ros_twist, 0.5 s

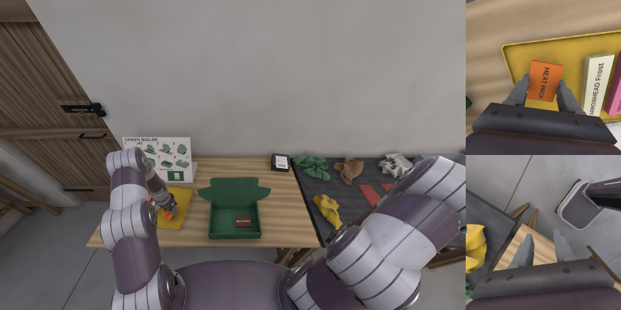R 194 -382 149, -1 1 -100, -71 70 1, 40. L 429 329 47, 0 0 -100, 42 91 0, 54. Base. Camera 25 -1 845, 73 -1 -69, -1 -100 0

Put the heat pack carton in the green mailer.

right_twist: {linear: {x: 0.000, y: -0.001, z: 0.000}, angular: {x: 0.00, y: 0.00, z: 0.00}}
right_gripper: {position: 0.040}
left_twist: {linear: {x: -0.081, y: -0.199, z: 0.092}, angular: {x: -0.01, y: 0.00, z: -0.77}}
left_gripper: {position: 0.052}
cmd_vel: {linear: {x: 0.000, y: 0.000}, angular: {z: 0.000}}
